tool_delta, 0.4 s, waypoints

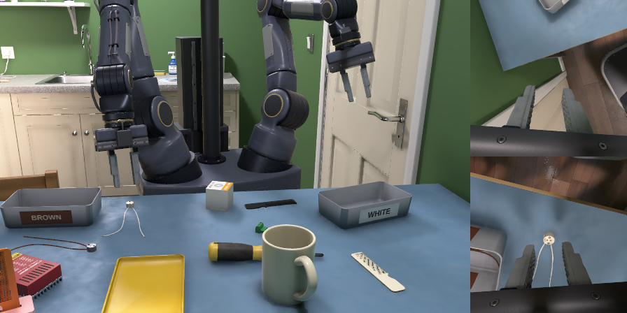R -243 347 920, 11 97 -23, 90 0 44, 32. L 314 182 1099, 24 94 -25, -91 31 28, 32. Base. Camera 1304, 0 30 95, 100 0 0

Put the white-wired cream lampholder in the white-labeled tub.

R498500543500500500494 L501500500 B500500500
